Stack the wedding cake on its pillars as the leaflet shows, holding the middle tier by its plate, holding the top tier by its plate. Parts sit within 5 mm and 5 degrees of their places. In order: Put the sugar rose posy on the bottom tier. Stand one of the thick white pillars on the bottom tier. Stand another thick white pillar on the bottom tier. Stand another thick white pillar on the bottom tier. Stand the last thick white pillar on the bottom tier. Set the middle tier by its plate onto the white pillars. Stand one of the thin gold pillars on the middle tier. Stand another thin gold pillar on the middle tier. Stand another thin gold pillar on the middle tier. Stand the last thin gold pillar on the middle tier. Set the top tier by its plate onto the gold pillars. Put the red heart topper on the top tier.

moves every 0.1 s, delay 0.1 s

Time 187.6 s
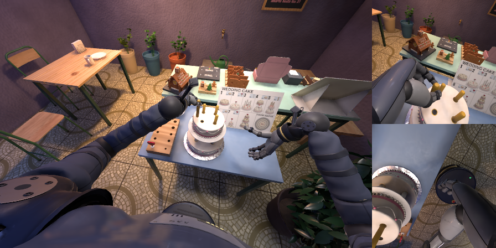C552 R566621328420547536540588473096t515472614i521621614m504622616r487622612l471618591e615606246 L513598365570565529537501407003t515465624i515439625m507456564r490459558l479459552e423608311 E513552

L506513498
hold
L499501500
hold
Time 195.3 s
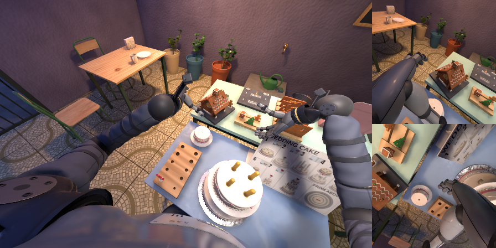C552 R577605346427536558532593483096t515472614i521621614m504622616r487622612l471618591e615603254 L508591358571565527536500407096t515536606i521370607m504370608r488370604l469375583e417606311 E513552

Re524470491
Re523468492
Re520468493
Re517469494
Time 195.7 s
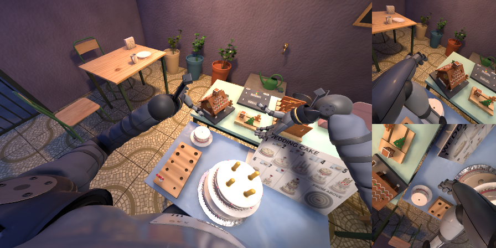C552 R577605346427536558532593483096t515472614i521621614m504622616r487622612l471618591e624591251 L508591358571565527536501407096t515536606i521370607m504370608r488370604l469375583e417606311 E513552

Re514470496
Re512472497
Re510473498
Re508474499
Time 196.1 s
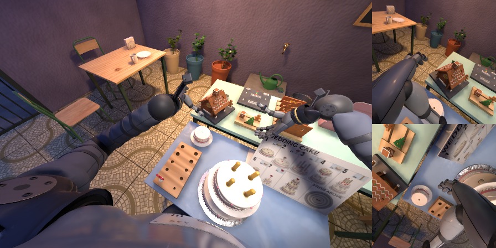C552 R577605346427536558532593483096t515472614i521621614m504622616r487622612l471618591e630579249 L508591358571565527536500407096t515537606i521370607m504370608r488370604l469375583e417606311 E513552

Re507475498
Re505477500
Re504478501
Re503478502
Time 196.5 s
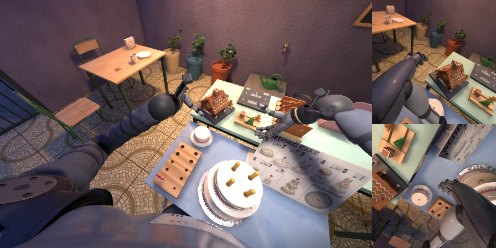C552 R577605346427536558532593483096t515472614i521621614m504622616r487622612l471618591e633568248 L509591358571565527536500407096t515536606i521370607m504370608r488370604l469375583e417606311 E513552

Re503479500
Re502480501
Re501481502
Re501480502
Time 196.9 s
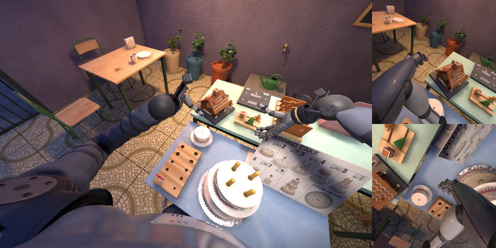C552 R577605346427536558532593483096t515472614i521621614m504622616r487622612l471618591e634559249 L508591358571565527536500407096t515537606i521370607m504370608r488370604l469375583e417606311 E513552

Re500480503 Le501500500
Re499480503 Le502501500
Re499480502
Re498478503
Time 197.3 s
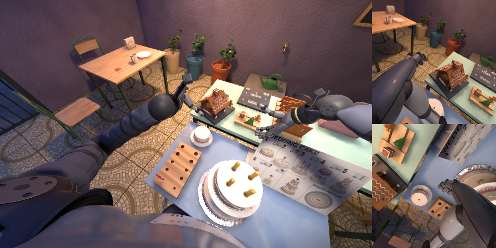C552 R577605346427536558532593483096t515472614i521621614m504622616r487622612l471618591e634551250 L509591358571565527536500407096t515536606i521370607m504370608r488370604l469375583e418606311 E513552

Re497478504
hold
hold
hold
